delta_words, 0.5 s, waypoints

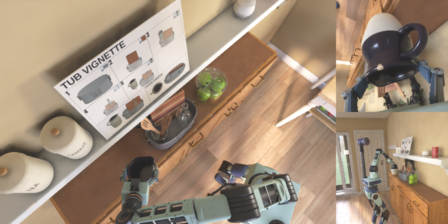R -117 957 103, 3 73 68, -100 1 2, 114. Base. Camera 1154, 0 93 36, 100 0 0

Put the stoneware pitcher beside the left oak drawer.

R left 63 down 23 away 68 tipnear 2 tipleft 1 close 9
